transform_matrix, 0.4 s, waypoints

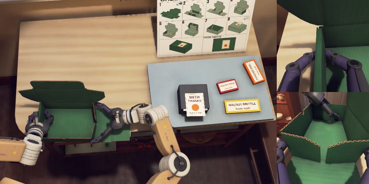R 468 -146 42, -4 95 -31, 100 4 0, 126, tips 0 -82 142, 0 88 138. L 522 68 29, 77 3 -63, -2 -100 -7, 6, tips 0 12 145, 0 -11 145. Base. Camera 65 -317 1389, 37 -2 -93, -3 -100 1
right matrix: -0.009 0.999 -0.041 0.468 0.310 0.042 0.950 -0.146 0.951 -0.004 -0.310 0.042; gripper: 0.126; thumb: 0.000 -0.082 0.142; index: 0.000 0.088 0.138
left matrix: 0.632 -0.020 0.775 0.522 -0.069 -0.997 0.031 0.068 0.772 -0.074 -0.632 0.029; gripper: 0.006; thumb: 0.000 0.012 0.145; index: 0.000 -0.011 0.145
base: 0.000 0.000 0.000

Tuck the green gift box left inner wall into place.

right matrix: -0.014 0.999 -0.046 0.468 0.311 0.048 0.949 -0.146 0.950 -0.001 -0.312 0.041; thumb: 0.000 -0.074 0.145; index: 0.000 0.077 0.143
left matrix: 0.632 -0.020 0.775 0.522 -0.069 -0.997 0.030 0.068 0.772 -0.072 -0.631 0.015; gripper: 0.000; thumb: 0.000 0.006 0.143; index: 0.000 -0.003 0.143
